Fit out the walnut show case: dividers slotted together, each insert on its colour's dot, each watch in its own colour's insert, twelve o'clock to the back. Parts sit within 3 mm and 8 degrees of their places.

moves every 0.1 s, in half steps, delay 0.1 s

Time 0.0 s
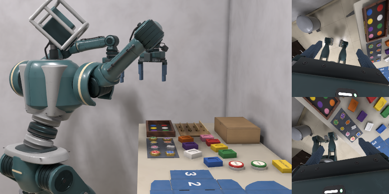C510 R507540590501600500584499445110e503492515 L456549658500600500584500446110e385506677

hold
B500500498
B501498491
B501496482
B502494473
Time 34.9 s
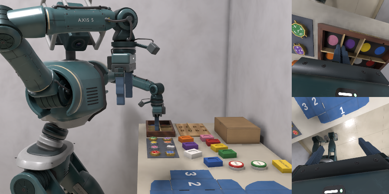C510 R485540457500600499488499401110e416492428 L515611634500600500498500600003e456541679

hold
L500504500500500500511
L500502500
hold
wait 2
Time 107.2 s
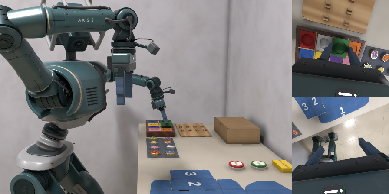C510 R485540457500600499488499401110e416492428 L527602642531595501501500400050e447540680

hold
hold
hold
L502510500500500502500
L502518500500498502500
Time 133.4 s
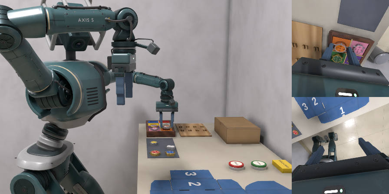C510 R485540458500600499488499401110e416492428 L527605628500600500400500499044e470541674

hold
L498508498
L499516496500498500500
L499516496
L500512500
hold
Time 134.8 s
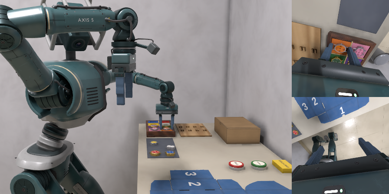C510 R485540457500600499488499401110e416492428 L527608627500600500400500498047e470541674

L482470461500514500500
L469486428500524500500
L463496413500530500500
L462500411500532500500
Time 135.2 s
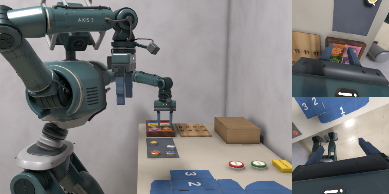C510 R485540458500600499488499401110e416492428 L523602616500600500401500511047e475540672

L460500408500532500500
L460502408500532500500e561498461
L463504413500530502500e562496457
L466508422498526502500e556500454
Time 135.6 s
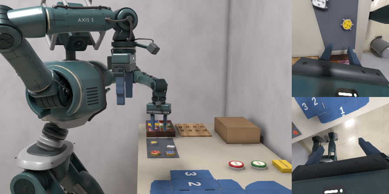C510 R485540457500600499488499401110e416492428 L514602596501600501406500535047e488540664

L474520445498520500500
L486526471498512500500
L494518489
L501506496500502500500
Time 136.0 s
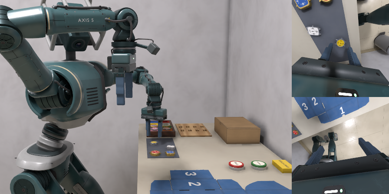C510 R485540458500600499488499401110e416492429 L510607586500600500412500547047e493541658

hold
hold
hold
L500508502
L500518502
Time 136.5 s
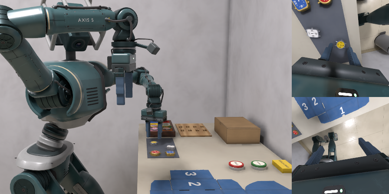C510 R485540458500600499488499401110e416492429 L510607586500600500412500547047e494542658

L500526500
L500526500500502500500
L500520500
L500512500
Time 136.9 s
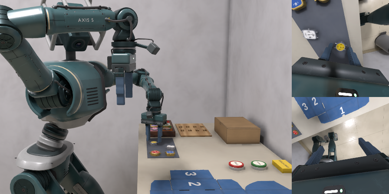C510 R485540457500600499488499401110e416492429 L510612586500600500412500548047e494544658

L500506500
hold
hold
L502500500500500500487
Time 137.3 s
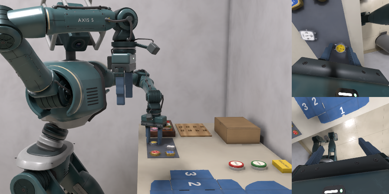C510 R485540458500600499488499401110e416492429 L510613586500600500412500548047e494544658

hold
hold
hold
L500496500
L500476502500498500494
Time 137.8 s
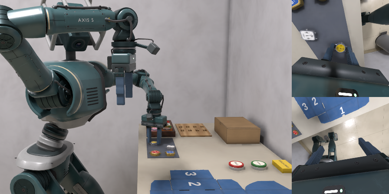C510 R485540458500600499488499401110e416492429 L510613586500600500412500548038e494544658

L499456508500494500500
L500450536500488500500
L501454569500482500500
L502472589500480500500
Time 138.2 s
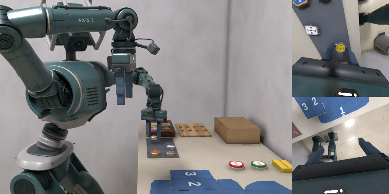C510 R485540457500600499488499401110e416492429 L510604592500600500409500542038e486541665

L502490600502480502500
L503498604502480502500
L503500604500478500500
L501500604500478500500
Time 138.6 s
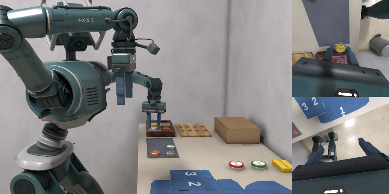C510 R485540457500600499488499401110e416492429 L510602611499600500404499529038e471540674

L501500604502480500500
L503500604502480500500
L503502604502480500500
L502502600502480500500
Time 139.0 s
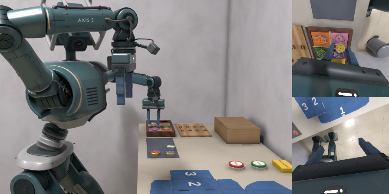C510 R485540457500600499488499401110e416492429 L511602634499600500401499514038e452540679

L503504592500482500500
L503510567500486500500
Re500498500 L501516541502490498500e484506501
L499512518
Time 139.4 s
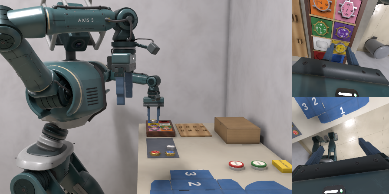C510 R485540458500600499488499401110e416492429 L511603653499600500400499500038e442540680

hold
L500502500
hold
hold
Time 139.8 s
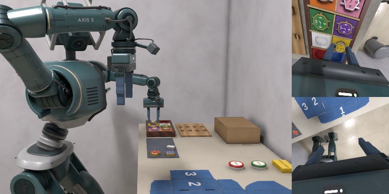C510 R485540458500600499488499401110e416492429 L511605655500600501400500498038e441541680

hold
L500508498498500502500
L500516498
L500516500
L500510500
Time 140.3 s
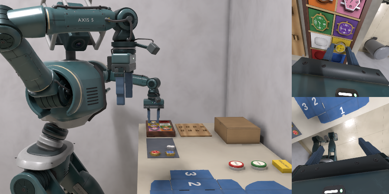C510 R485540458500600499488499401110e416492429 L511607655499600500400499498038e442540680

hold
hold
L500502500500500500510
L500502500500500500506
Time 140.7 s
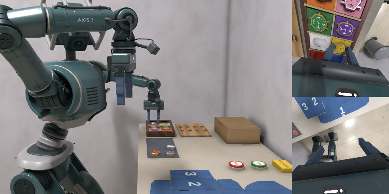C510 R485540457500600499488499401110e416492429 L511608655499600500400499498038e442540680

hold
hold
L500496498500500500509
L502484490500502500500
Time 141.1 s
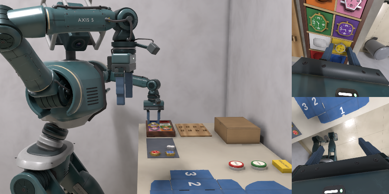C510 R485540457500600499488499401110e416492429 L511608655499600500400499498044e442540680

L506472477500504500500
L511478445500506500500
L516490415500510500500
L518498400500512500500
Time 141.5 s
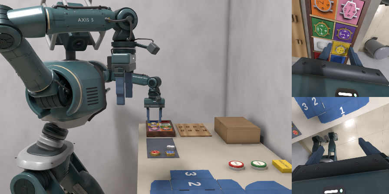C510 R485540458500600499488499401110e416492429 L513604646499600500400499502053e449540680

L519500396500512500500
L521500396500512500500
L521500396500512500500
L519500396498512500500e591496464
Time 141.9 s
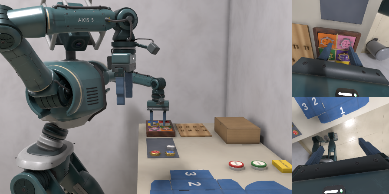C510 R485540458500600499488499401110e416492429 L517604627499600500401499510053e463540677

L519500398498512500500e592492458
L521498398498512500500
L521500398500512500500
L521500396500512498500
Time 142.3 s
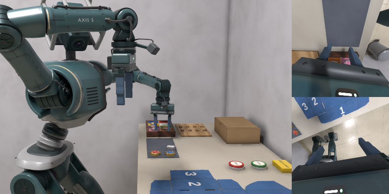C510 R485540458500600499488499401110e416492429 L522603601499600500402499520053e488540663

L519500398498512498500
L518500400498512500500e569498424
L519504408500510500500e559498424
L515512432500508500500e542502442
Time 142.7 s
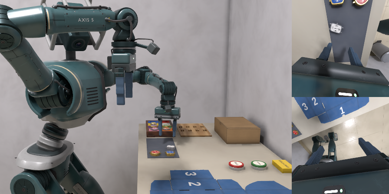C510 R485540458500600499488499401110e416492429 L526604579500600500404500529053e504540646

L506518461498506500500
L503512484
L501504494
hold
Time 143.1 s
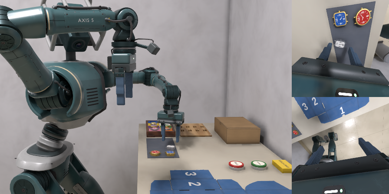C510 R485540458500600499488499401110e416492429 L528606571500600500405500532053e506541642

hold
hold
hold
L502510502
L502520502
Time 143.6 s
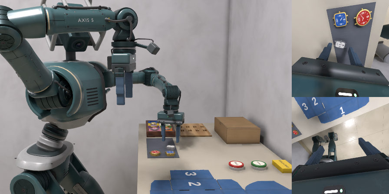C510 R485540457500600499488499401110e416492429 L528607571500600500405500532053e506541642

L500526500
L500526500
L500520500
L500512500
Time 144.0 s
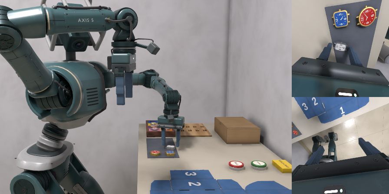C510 R485540458500600499488499401110e416492429 L528612571500600500405500532053e507544641

L500506500
hold
hold
L500500500500500500487
hold
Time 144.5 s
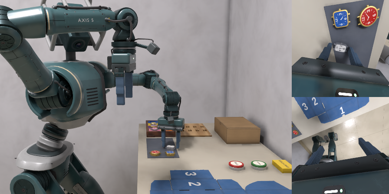C510 R485540458500600499488499401110e416492429 L528613571500600500405500532053e507544641

hold
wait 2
L500500500500500500494
L500486500
L500462502
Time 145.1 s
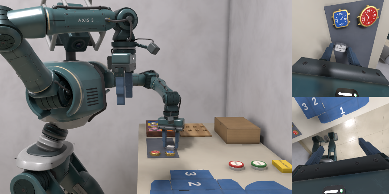C510 R485540458500600499488499401110e416492429 L528613571500600500405500532044e507544641

L500446522500496500500
L500444553502492500500
L499458583502488500500
L500480601500488500500e439486575
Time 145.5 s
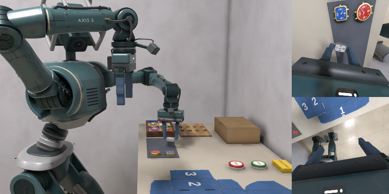C510 R485540457500600499488499401110e416492429 L528602579500600500404500528044e500539651

L499494607500488502500
L498500609500488502500
L498502609502488500500
L500500609502488500500
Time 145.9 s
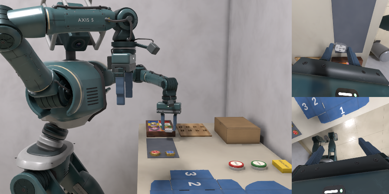C510 R485540457500600499488499401110e416492429 L528601603499600499402499519044e484539666

L500500609500488500500
L500500609500488500500
L500500609502488500500
L500500611502488500500
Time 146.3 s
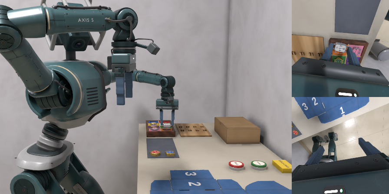C510 R485540458500600499488499401110e416492429 L527601627499600500401499510044e468540675

L499502607500488500500
L499504603500488500500
L500512585502490500500
L501522557502494500500
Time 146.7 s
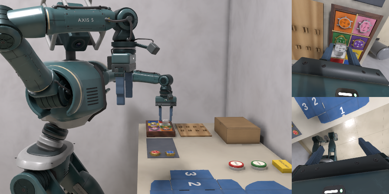C510 R485540458500600499488499401110e416492429 L527601650499600499400499501044e458540678

L499522528500496500500
L500512510500498500500
hold
hold
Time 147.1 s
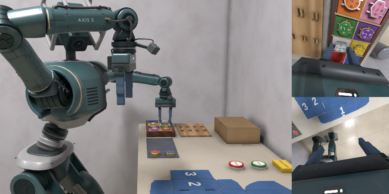C510 R485540458500600499488499401110e416492429 L527605656499600500400499499044e457541678

hold
hold
L500506498500500498500
L500514498
L498516498
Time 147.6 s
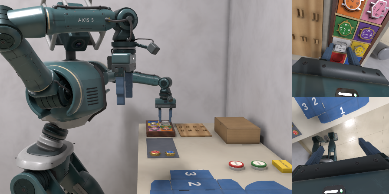C510 R485540457500600499488499401110e416492429 L527606656500600500400500499044e457541678

L500510498
L500504500
L500502500
hold
L500502500500498500500
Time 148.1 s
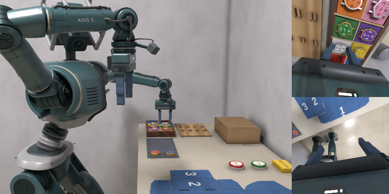C510 R485540457500600499488499401110e416492429 L527608655500600500400500499044e457541678

hold
hold
L500502500500500500510
L500502500500500500507
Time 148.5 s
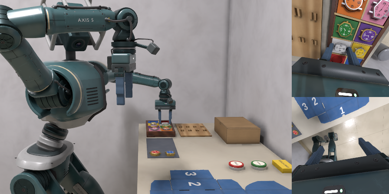C510 R485540457500600499488499401110e416492429 L527608655500600500400500498047e457541678

hold
hold
L500496500
L501478496
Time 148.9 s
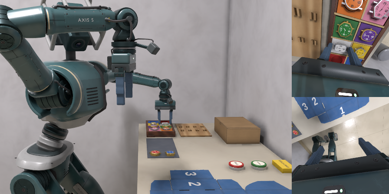C510 R485540458500600499488499401110e416492429 L527608655500600500400500498051e457541678

L500462488
L499470455
L499488421
L500498401e544496489
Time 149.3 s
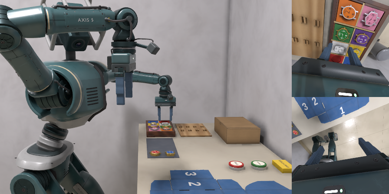C510 R485540458500600499488499401110e416492429 L527602646500600500400500498051e460540678

Re500496500 L499500396e551492484
L498500398500498500500
L498500398
L496500398
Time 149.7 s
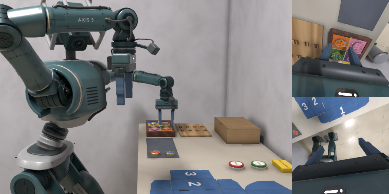C510 R485540458500600499488499401110e416492429 L527602623500600500400500497051e472540673

L498500398
L498500398e572496457
L498500398498498500500e573494449
L498500398e568496440
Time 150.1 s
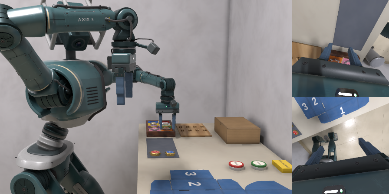C510 R485540458500600499488499401110e416491429 L527602603500600500400500497051e484540667

L498500398e569498434
L498500398500500500500
L498500398500498500500
L498500398
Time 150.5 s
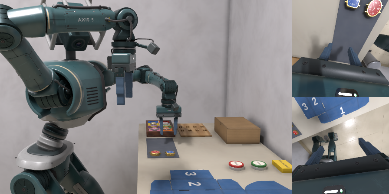C510 R485540458500600499488499401110e416492429 L526602581500600500400500496051e499539653

L498500398
L498504400e546500414
L498510411e536498419
L500518439e522506441
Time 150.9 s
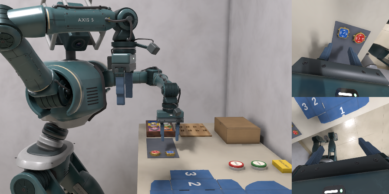C510 R485540457500600499488499401110e416492429 L526603556500600500400500495051e512540629

Re500504500 L499524467e509516469
L500518486
L501506496
hold
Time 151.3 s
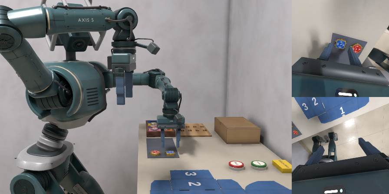C510 R485540457500600499488499401110e416492429 L526607552500600500400500495051e514542625

hold
L500500500500498500500
hold
L500500500500500500500
hold
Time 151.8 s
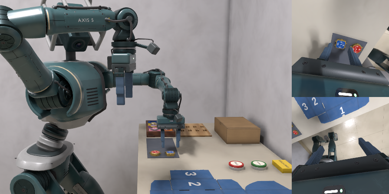C510 R485540458500600499488499401110e416492429 L526607552500600500400500495051e514542625

L500502500
L500510500
L498518500
L498524500
L500526500
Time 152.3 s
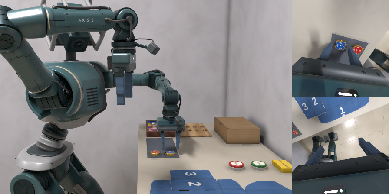C510 R485540458500600499488499401110e416492429 L526610552500600500400500495051e514544625

L500520500
L500512500
L500506500
hold
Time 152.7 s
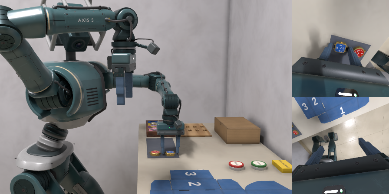C510 R485540458500600499488499401110e416492429 L526613552500600500400500495051e514545625

hold
L500500500500498500487
hold
hold
hold
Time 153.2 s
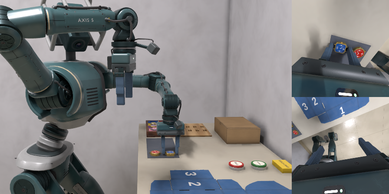C510 R485540458500600499488499401110e416492429 L526613552500600500400500494042e514546625

hold
L500500500500500500494
L500486502
L499464504
L498450522500502500500
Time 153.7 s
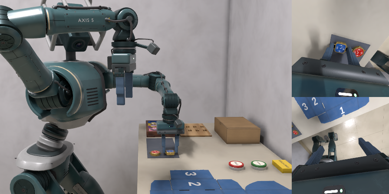C510 R485540458500600499488499401110e416492429 L526610552500600500400500494042e514544625

L493450556
L490464584e468476582
L488484599e455484592
L487498605500502502500e447496591
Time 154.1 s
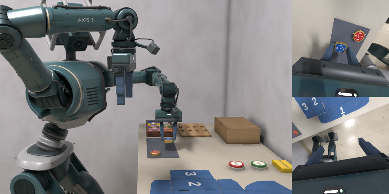C510 R485540458500600499488499401110e416492429 L524602569500600500400500495042e507539641

L487500605e437498591
L487500605e432498584
L487500605e425498577
L487500605502502500500
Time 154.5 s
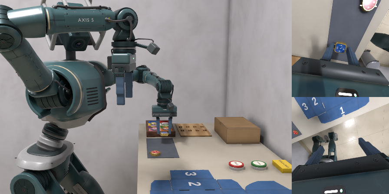C510 R485539458500600499488499401110e416492429 L521602589500600499400500496042e496539656

L489500606
L489500606
L487500603
L487500603
